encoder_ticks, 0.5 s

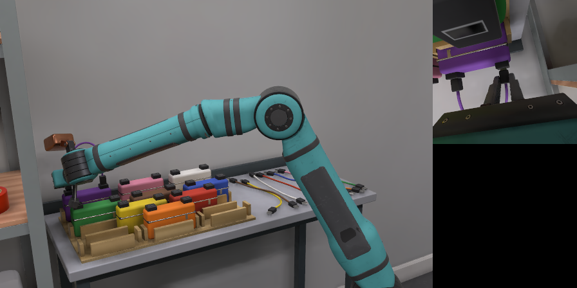R joints -38 23 87 -69 51 94, 885 436 133, 83 -27 -48, 31 95 0, 19. Base. Camera -442 1144 645, 67 -69 -27, -72 -69 -3
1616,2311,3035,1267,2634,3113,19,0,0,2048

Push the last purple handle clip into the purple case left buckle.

1616,2315,3036,1270,2632,3113,9,0,0,2048
